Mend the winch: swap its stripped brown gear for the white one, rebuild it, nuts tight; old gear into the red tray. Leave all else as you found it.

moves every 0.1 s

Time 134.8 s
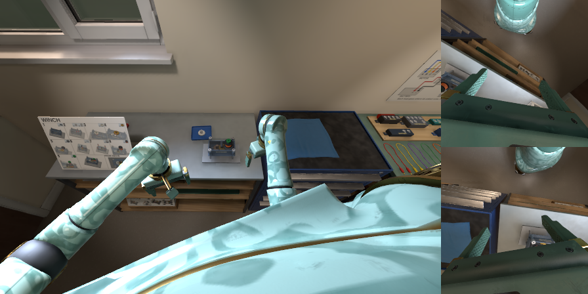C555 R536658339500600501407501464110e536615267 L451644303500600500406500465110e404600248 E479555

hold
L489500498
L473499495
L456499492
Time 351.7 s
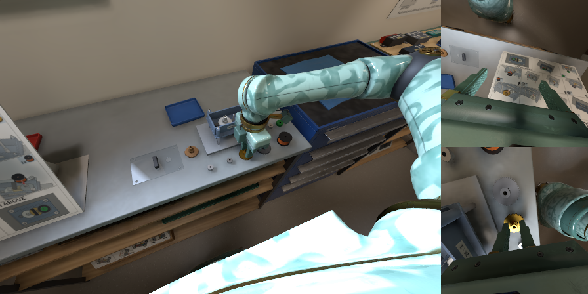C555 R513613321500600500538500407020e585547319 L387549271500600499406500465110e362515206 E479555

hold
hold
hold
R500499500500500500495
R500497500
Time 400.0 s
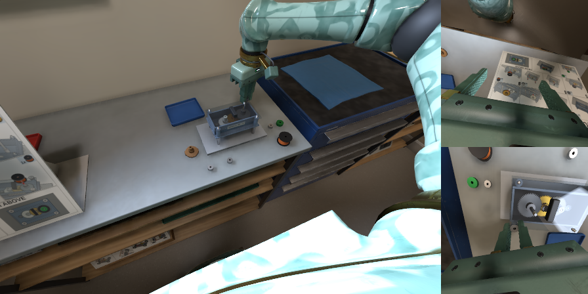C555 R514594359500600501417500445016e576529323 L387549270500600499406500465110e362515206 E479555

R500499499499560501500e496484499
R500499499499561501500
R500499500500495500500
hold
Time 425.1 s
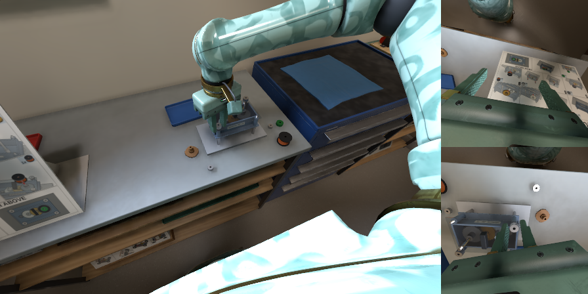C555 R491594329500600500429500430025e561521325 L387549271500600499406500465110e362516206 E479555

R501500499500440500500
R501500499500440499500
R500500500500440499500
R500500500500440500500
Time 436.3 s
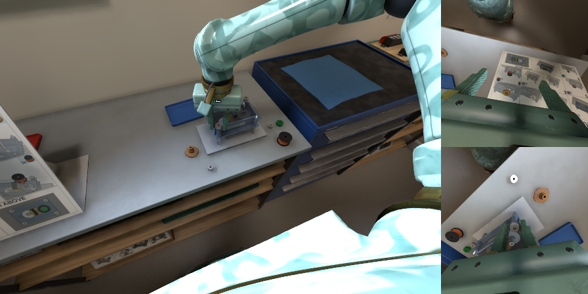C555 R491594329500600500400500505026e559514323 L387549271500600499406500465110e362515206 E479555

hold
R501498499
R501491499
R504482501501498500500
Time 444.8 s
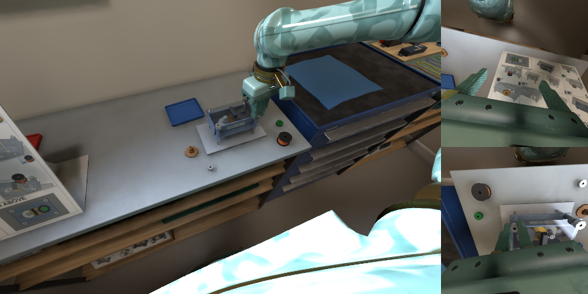C555 R521593341500600500410500456016e586520316 L387549271500600499406500465110e362515206 E479555

R500500499500560500500e498492499
R500500499500561501500
R500500499500561501500e500500500
R499500499500560500500
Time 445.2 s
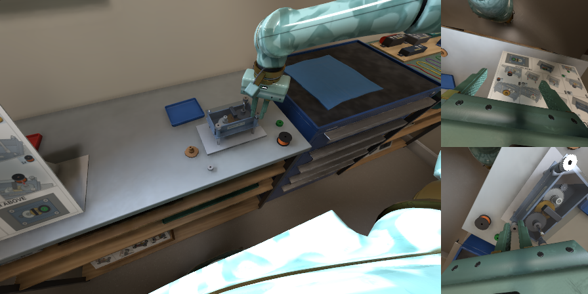C555 R521593341500600500410500543016e585517316 L387549271500600499406500465110e362516206 E479555

R499500499500556500500
R499500499500535501500
R500500499500513500500
hold
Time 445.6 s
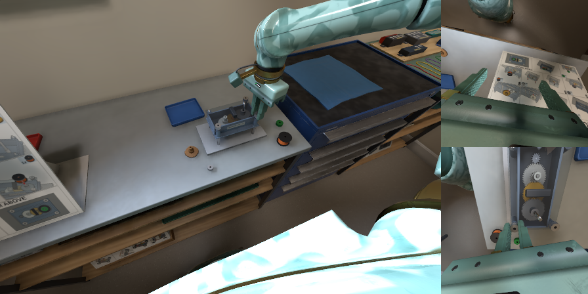C555 R521594341501600500445500583016e584515316 L387549271500600499406500465110e362516206 E479555

hold
R500500499500475500510
R500500499500450500509
R500500500500439500500
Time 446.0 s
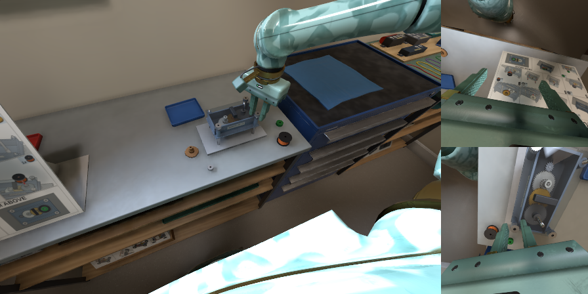C555 R521594340500600500426500568026e585517316 L387549271500600499406500465110e362516206 E479555

R500500500500439500500
R501499500500440500500
R501499500500440500500
R500500500500440500500
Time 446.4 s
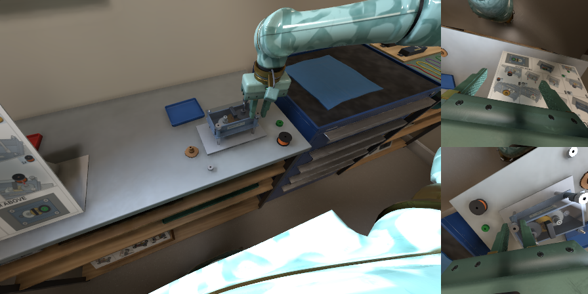C555 R521593341500600500404500474025e587523317 L387549271500600499406500465110e362516206 E479555

R500500500500440500500
R500500500500440500500
R501499500500440499500
R501499499500440499500
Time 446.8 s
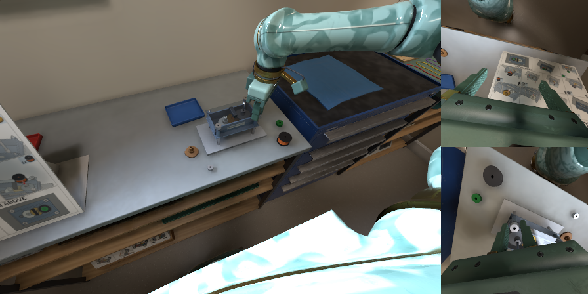C555 R521594341500600500450500413025e588529317 L387549271500600499406500465110e362516206 E479555

R500500499500440500500
R500500500500440500500
R500500500500440500500e502507500
R500499499500440500500
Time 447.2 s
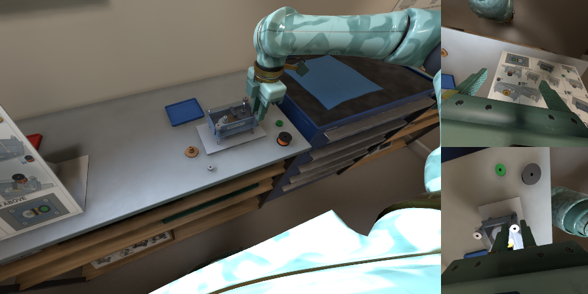C555 R521593341500600500546500411025e589533317 L387549271500600499406500465110e362516206 E479555

R500499499500440500500
R500500500500440500500
R500500500500440500500
R500499500500440500500
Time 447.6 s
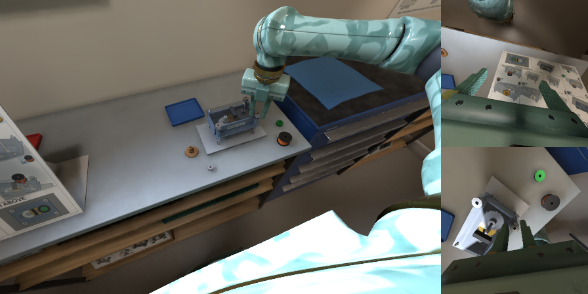C555 R521593341500600500595500470025e589537317 L387549271500600499406500465110e362515206 E479555

R500499499500440500500
R500500499500440500500
R500500499500440500500
R500500500500440500500e500508500
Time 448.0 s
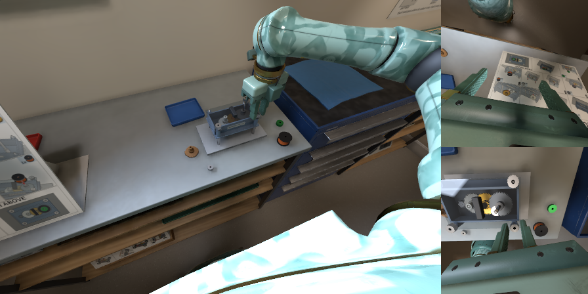C555 R521593341501600500577499564025e589542317 L387549271500600499406500465110e362516206 E479555

R500500500500440501500
R500500500500440500500
R501499499500445500500
R500499499500465500500
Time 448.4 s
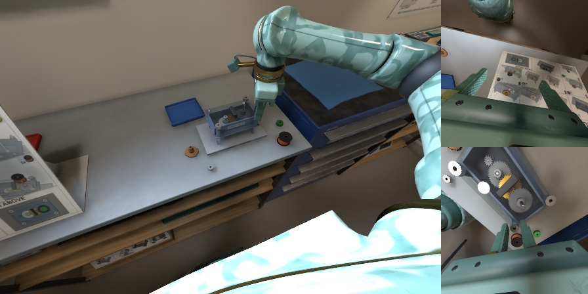C555 R521593341500600500510500599025e589546317 L387549270500600499406500465110e362515206 E479555

R500500500500487500500
hold
hold
R500500499500525500484
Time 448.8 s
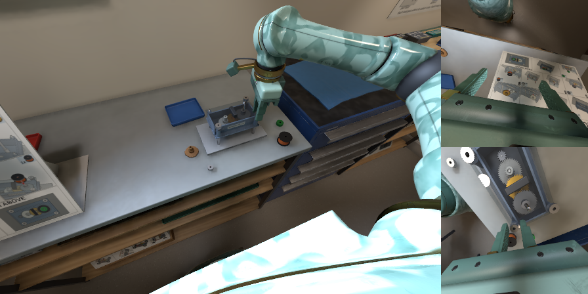C555 R521593341500600500489500599025e589547317 L387549270500600499406500465110e362515206 E479555

R500499499500550500500
R501499500500560500500
R501499499500560500500
R501499499500560500500
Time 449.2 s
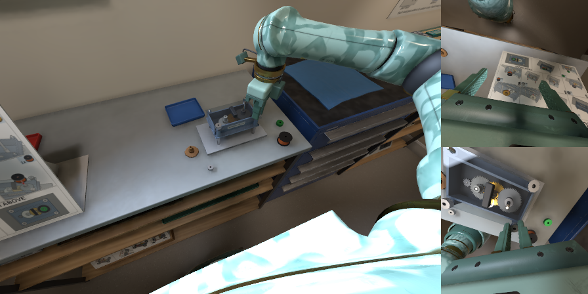C555 R521593341500600500564500577016e589543317 L387549270500600499406500465110e362515206 E479555

R500499499500560500500
R500499499500560500500
R500499499500560500500
R500499499500560500500e499486500
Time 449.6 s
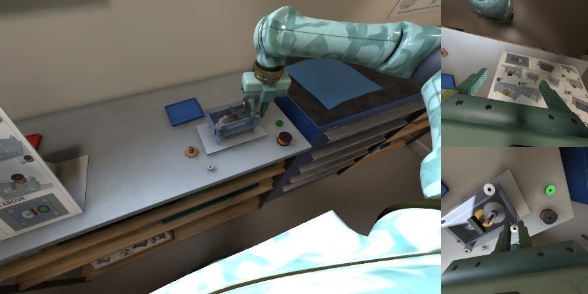C555 R521593341500600500600500499016e589538317 L387549270500600499406500465110e362515206 E479555

R500499499500560500500
R500499499500560500500
R500499499500561500500
R500499499500560500500
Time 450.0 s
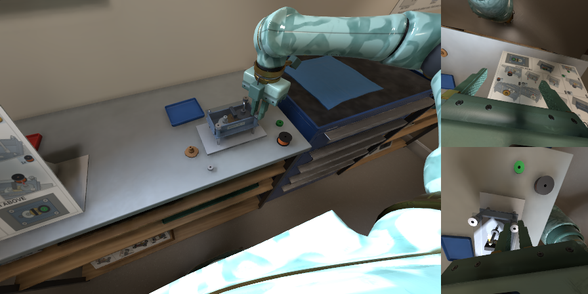C555 R521593341500600500561500421016e589534317 L387549271500600499406500465110e362515206 E479555

R500499499500560500500
R500499499500560500500
R500499499500560500500
R500499499500560500500
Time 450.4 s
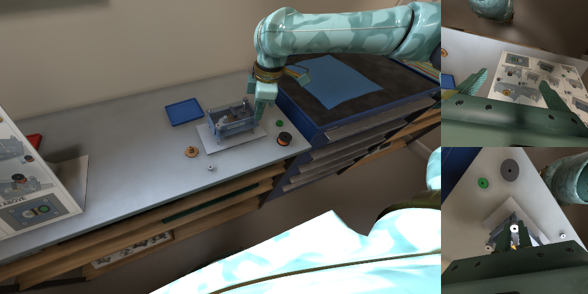C555 R521593341500600500477500403016e589530317 L387549271500600499406500465110e362515206 E479555

R500499500500560500500e498486499
R500499500500560500500
R500499500500560500500
R500499500500560500500
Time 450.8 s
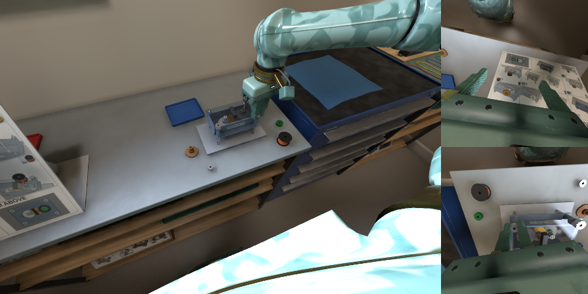C555 R521594341500600500415500447016e587525317 L387549271500600499406500465110e362516206 E479555

R500499500500560500500
R500499500500561500500
R500499500500561500500
R500499500500560500500e494483498
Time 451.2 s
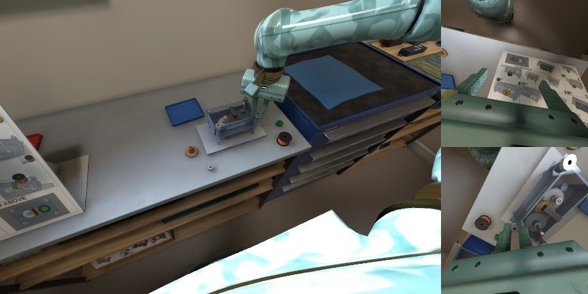C555 R521594341500600500410500543016e586520316 L387549271500600499406500465110e362516206 E479555

R500499500500556500500
R501499500500535500500
R501499500501513500500
hold
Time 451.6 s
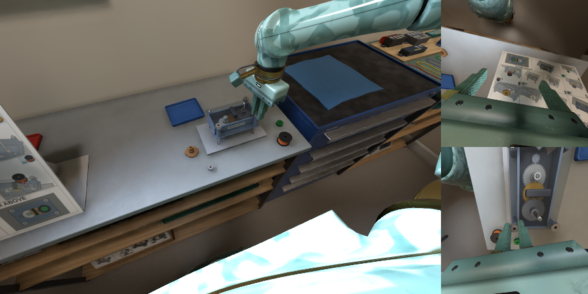C555 R521594341500600500445500583016e585515316 L387549271500600499406500465110e362516206 E479555

hold
R500499500500474500510
R501499500500449500509
R501499499500440500500
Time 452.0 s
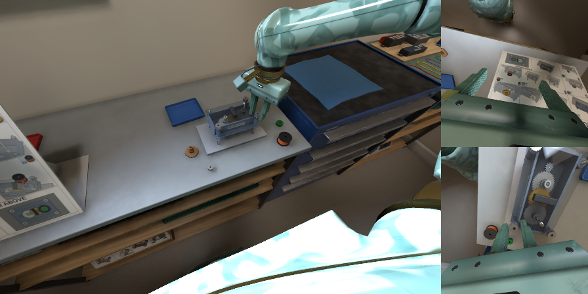C555 R521593341500600500426500567026e586518316 L387549271500600499406500465110e362516206 E479555

R500500499500440500500
R500500499500440500500
R500500500500440500500
R500500500501440500500
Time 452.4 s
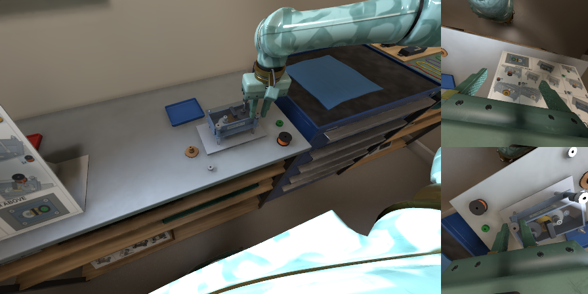C555 R521593341500600500403500474025e587524317 L387549271500600499406500465110e362516206 E479555

R500500500501440500500
R500500499500440499500
R501500499500440499500
R501500500500440500500
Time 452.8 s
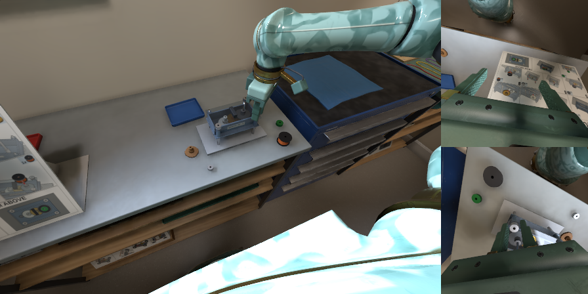C555 R521593341500600500460500408025e588529317 L387549271500600499406500465110e362516206 E479555

R500499500500440500500e503509500
R500499499500440500500
R500500499500440500500
R500500500500440500500
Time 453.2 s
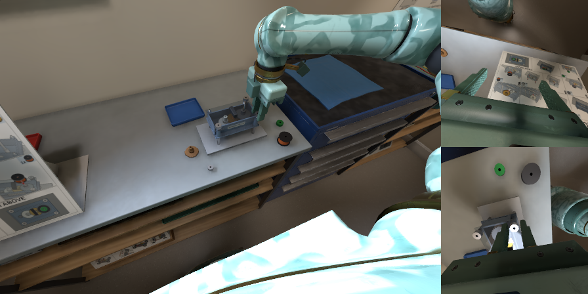C555 R521593341500600500546500411025e589533317 L387549270500600499406500465110e362515206 E479555

R500500500500440500500
R500500499500440500500e500507500
R500500499500440500500
R500499500500440500500
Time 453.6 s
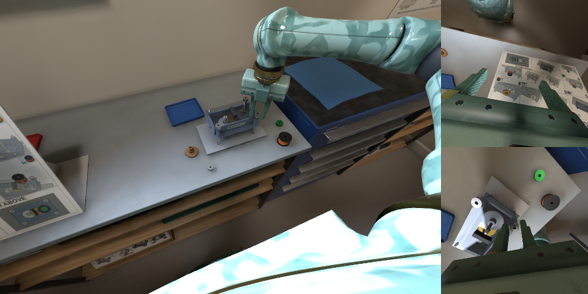C555 R521593341500600500595500469025e589537317 L387549271500600499406500465110e362515206 E479555

R500500500500440500500
R500500500500440500500
R500500499500440500500
R501499499500440501500
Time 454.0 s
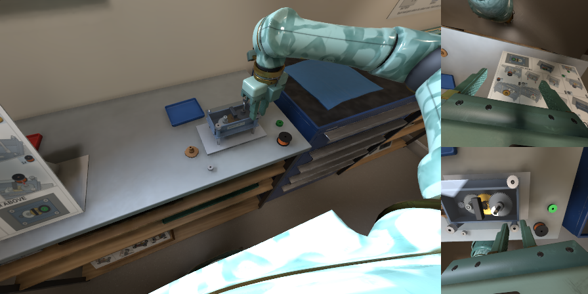C555 R521594341501600500577499563025e589542318 L387549271500600499406500465110e362516206 E479555

R500499499500440501500
R500500500500440500500
R500500500500444500500
R500500500500465500500
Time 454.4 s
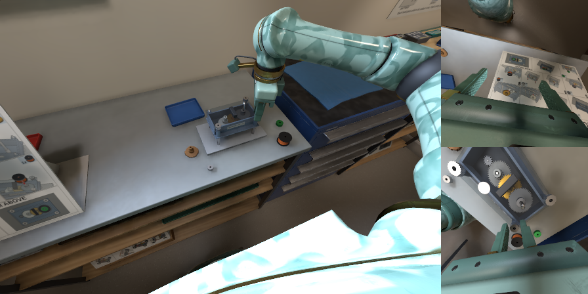C555 R521593341500600500501500600025e589547317 L387549271500600499406500465110e362516206 E479555

R501500499500487500500
hold
hold
R500500500500525500484
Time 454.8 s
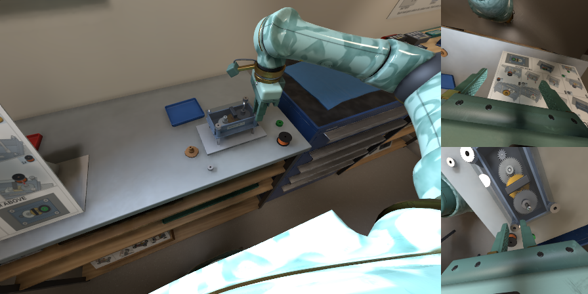C555 R521593341500600500490500599025e589548317 L387549271500600499406500465110e362516206 E479555

R500499500501550500500
R500499500501560500500e501485501
R500499500500560500500
R500499500500560500500
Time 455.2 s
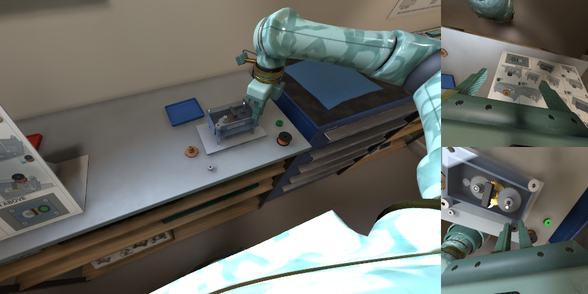C555 R521593341500600500564500577016e589542317 L387549271500600499406500465110e362516206 E479555

R500499500500560500500
R500499500500560500500
R500499500500560500500
R500499500500561500500
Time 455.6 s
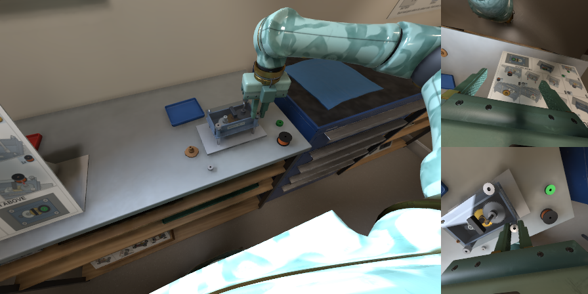C555 R521594341500600500600500509016e589538317 L387549271500600499406500465110e362515206 E479555

R500499500500560500500
R500499500500560500500
R500499500500560500500
R500499500500560500500e498486500
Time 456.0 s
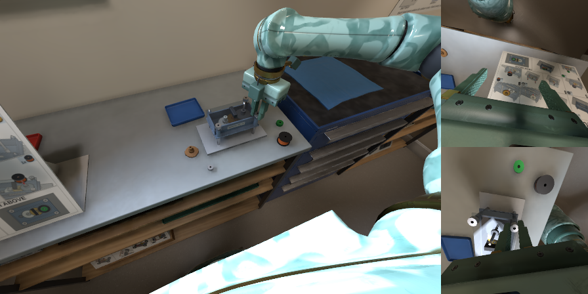C555 R521594341500600500561500421016e589534317 L387549271500600499406500465110e362515206 E479555

R500499500500560500500
R500499500500560500500
R500499500500560500500
R500499500500560500500
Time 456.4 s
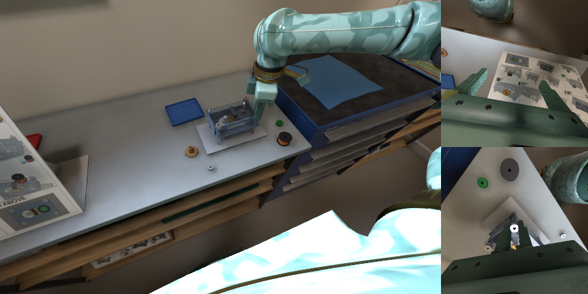C555 R521594341500600500488500401016e588529317 L387549271500600499406500465110e362515206 E479555

R500499500500560500500
R500499499500560500500
R500499499500561500500
R500499499500560500500
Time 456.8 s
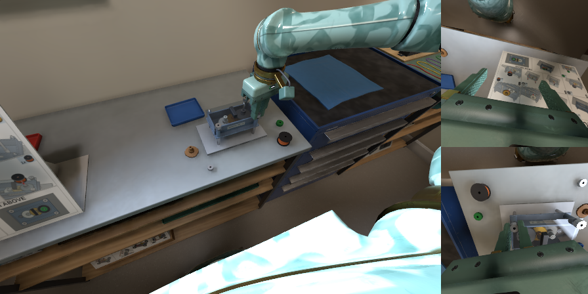C555 R521594341500600500415500447016e588525317 L387549271500600499406500465110e362515206 E479555

R500499499500560500500e497485499
R500499499500560500500
R500499499500560500500
R500499499500560500500
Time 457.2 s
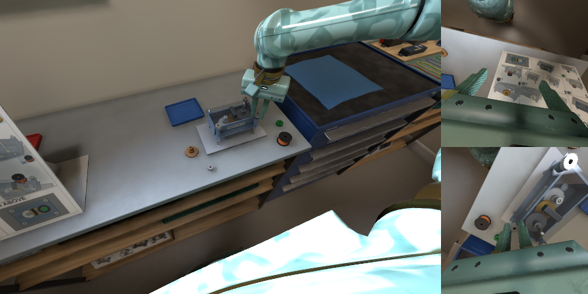C555 R521594341500600500406500533016e586519316 L387549271500600499406500465110e362516206 E479555

R500499499500556500500
R500499499500536500500
hold
R500499499500502500500
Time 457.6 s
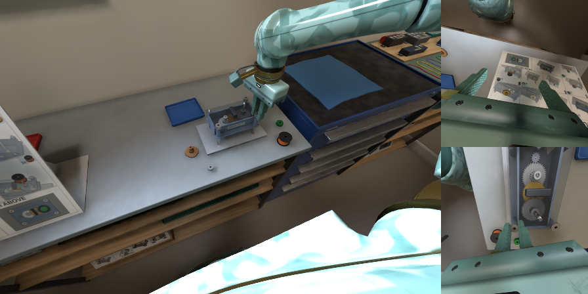C555 R521594341500600500445500583016e585516316 L387549271500600499406500465110e362515206 E479555

hold
R500499499500496500510
R500499499500475500509
R500499500500452500500
